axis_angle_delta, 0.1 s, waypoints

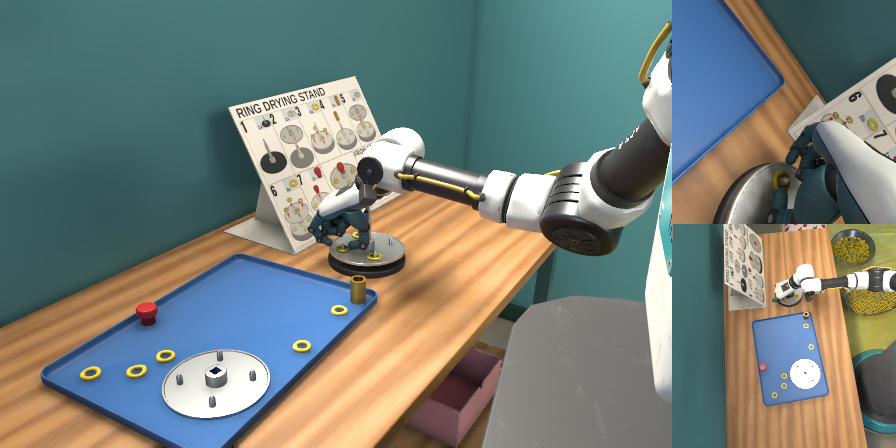R 510 -530 32, 0 -15 -99, 100 2 0, 18, tips 16 24 106, 17 70 108, 6 44 73, -10 41 64, -22 40 55. Base. Camera 137 380 502, 36 -85 -39, -92 -39 0

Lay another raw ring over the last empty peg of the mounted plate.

position: 0.6 1.5 1.0; rotation: -0.88 -0.23 0.42 1.7; gripper: 1.7; thumb: 0.0 0.0 0.0; index: 0.1 0.0 0.0; middle: 0.0 0.0 0.1; ring: 0.0 0.0 0.1; little: 0.0 0.0 0.1
base: 0.0 0.0 0.0
